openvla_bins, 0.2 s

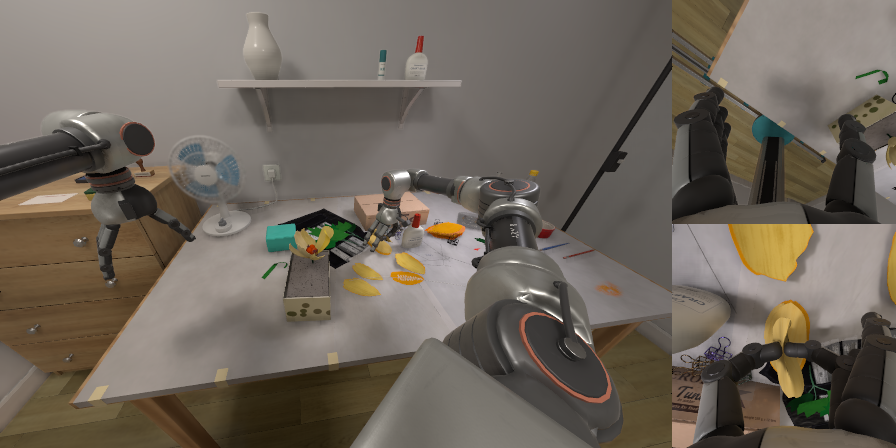R 194 59 870, -1 85 52, -83 28 -48, 0, tips 0 -11 128, 23 89 140, 0 7 129, -23 86 141. L -402 56 487, 0 85 53, 71 -37 60, 126, tips 0 76 145, 23 -74 147, 0 -74 147, -23 -74 147. Base. Camera 560, 0 -85 -53

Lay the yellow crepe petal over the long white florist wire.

128 128 128 128 128 128 0 128 128 128 128 128 128 128 128 128 128 129 128 128 128 128 128 128 128 255 128 128 128 128 128 128 128 128 128 128 128 128 128 128 128
